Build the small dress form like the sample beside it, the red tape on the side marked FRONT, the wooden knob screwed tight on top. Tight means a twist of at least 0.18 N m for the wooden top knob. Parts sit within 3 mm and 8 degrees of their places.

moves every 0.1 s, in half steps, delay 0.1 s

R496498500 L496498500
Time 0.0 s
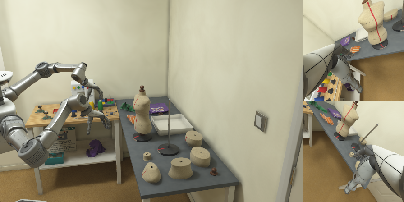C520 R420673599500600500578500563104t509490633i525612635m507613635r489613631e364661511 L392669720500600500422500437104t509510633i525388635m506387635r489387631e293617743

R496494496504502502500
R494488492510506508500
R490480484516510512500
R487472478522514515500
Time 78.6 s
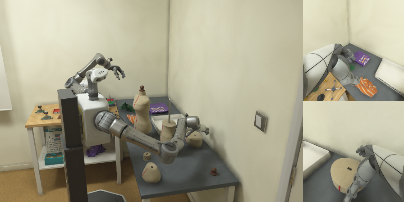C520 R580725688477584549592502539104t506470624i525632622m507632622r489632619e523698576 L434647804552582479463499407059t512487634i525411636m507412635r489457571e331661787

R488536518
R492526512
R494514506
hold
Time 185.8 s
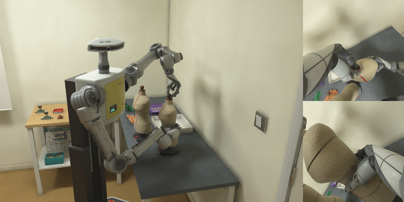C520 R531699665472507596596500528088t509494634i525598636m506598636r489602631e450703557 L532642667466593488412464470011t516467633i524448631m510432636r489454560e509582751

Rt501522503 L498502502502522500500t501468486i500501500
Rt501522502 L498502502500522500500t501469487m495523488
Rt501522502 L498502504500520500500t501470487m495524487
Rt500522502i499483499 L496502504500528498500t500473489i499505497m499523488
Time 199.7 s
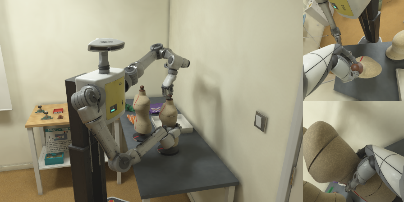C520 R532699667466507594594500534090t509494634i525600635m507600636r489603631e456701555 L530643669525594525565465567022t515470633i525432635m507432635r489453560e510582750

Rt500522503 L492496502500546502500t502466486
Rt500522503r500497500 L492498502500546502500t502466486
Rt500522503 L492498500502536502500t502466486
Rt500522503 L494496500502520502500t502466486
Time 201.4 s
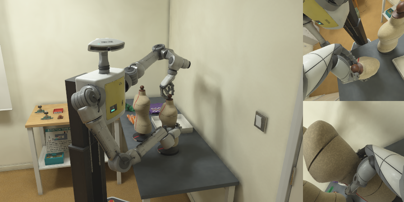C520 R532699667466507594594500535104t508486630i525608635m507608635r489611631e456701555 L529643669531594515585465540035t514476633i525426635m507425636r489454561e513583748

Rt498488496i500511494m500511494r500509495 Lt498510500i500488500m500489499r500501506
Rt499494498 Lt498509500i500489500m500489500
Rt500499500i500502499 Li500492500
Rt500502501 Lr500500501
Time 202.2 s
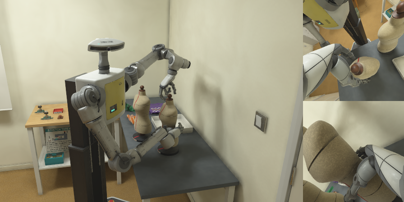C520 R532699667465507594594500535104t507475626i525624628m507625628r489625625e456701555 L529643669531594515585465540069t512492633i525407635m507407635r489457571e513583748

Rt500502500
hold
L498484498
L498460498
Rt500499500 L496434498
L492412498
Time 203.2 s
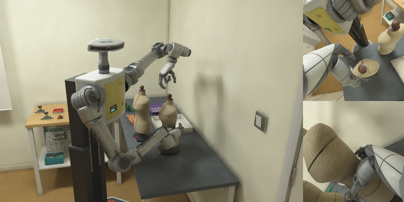C520 R533699664465507594594500535104t507478627i525624628m507625628r489625625e457700554 L528621669531594515585465540069t512492633i525407635m507407635r489457571e513579747

R530494413 L494460496
R530490409 L494480498
R530486413
R528482419
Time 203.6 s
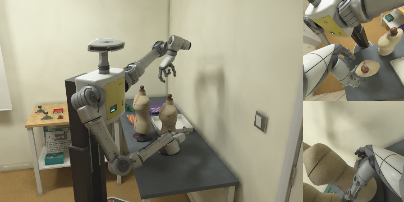C520 R539698647466507594594500534104t507478627i525624628m507625628r489625625e457698544 L528612668531594515585465540069t512492633i525407635m507407635r489457571e514577745

R522484431
R517488448
R509492468
hold
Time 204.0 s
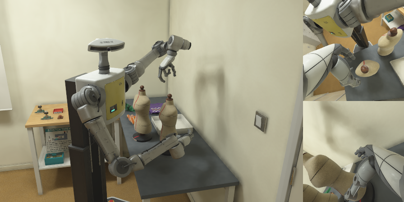C520 R544695633466507594594501534104t507478627i525624628m507625628r489625624e459695536 L528612668531594515585465540069t512492633i525407635m507407635r489457571e514577745

hold
R496498500
hold
hold
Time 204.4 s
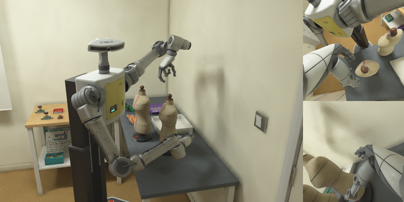C520 R545695632466507594594501534104t507478627i525624628m507625628r489625624e459695536 L528612669531594515585465540069t512492633i525407635m507407635r489457571e514577745

hold
hold
hold
hold
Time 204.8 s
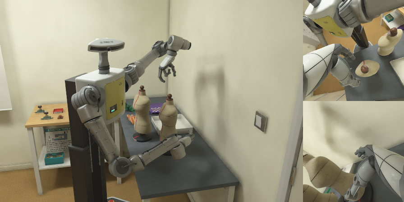C520 R545695632466507594594501534104t507478627i525624628m507625628r489625624e459695536 L528612668531594515585465540069t512492633i525407635m507407635r489457571e514577745

hold
hold
hold
hold
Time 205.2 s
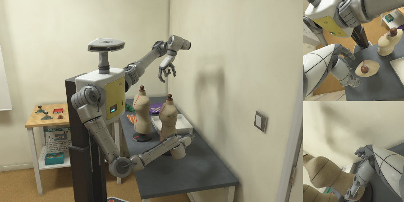C520 R545695632466507594594501534104t507478627i525624628m507625628r489625624e459695536 L528612668531594515585465540069t512492633i525407635m507407635r489457571e514577745

done
